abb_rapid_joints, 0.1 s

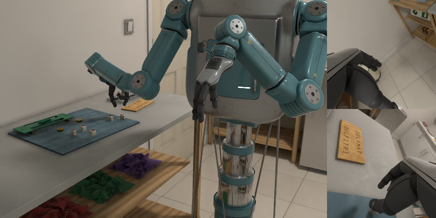R joints 35 8 93 102 -72 -114 98, 48 -536 922, -1 -1 -100, -82 57 0, 15, tips 15 26 124, 15 69 125, 6 43 74. L joints 47 6 -41 113 10 -115 44, 470 56 1106, 0 0 -100, -100 0 0, 96, tips 15 12 123, 21 -106 124, 4 -106 125. Torso joints 416. Base. Camera 1332 414 1406, -83 -47 -31, -49 87 0
T_ROB_R: MoveAbsJ [35.1,8.2,93.3,102.4,-72.1,-114.5,97.6], vmax, fine, tool0;
T_ROB_R: g_MoveTo 15.2;
T_ROB_R: Set_thumb [14.6,25.7,124.1];
T_ROB_R: Set_index [15.2,68.7,125.0];
T_ROB_R: Set_middle [6.3,43.2,74.3];
T_ROB_L: MoveAbsJ [47.2,5.9,-40.8,113.4,9.8,-114.6,44.5], vmax, fine, tool0;
T_ROB_L: g_MoveTo 96.0;
T_ROB_L: Set_thumb [15.2,12.0,123.1];
T_ROB_L: Set_index [21.2,-105.7,124.2];
T_ROB_L: Set_middle [4.1,-106.2,125.3];
Set_torso [415.6];
Set_base [0.0,0.0,0.0];

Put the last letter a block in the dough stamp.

T_ROB_R: MoveAbsJ [44.9,9.5,101.8,100.0,-78.2,-110.9,107.8], vmax, fine, tool0;
T_ROB_R: g_MoveTo 15.3;
T_ROB_R: Set_thumb [14.7,25.6,124.1];
T_ROB_R: Set_index [15.1,68.3,124.9];
T_ROB_R: Set_middle [6.2,43.3,74.1];
T_ROB_L: MoveAbsJ [47.1,5.9,-40.8,113.5,9.8,-114.6,44.5], vmax, fine, tool0;
Set_base [0.0,-0.1,0.0];
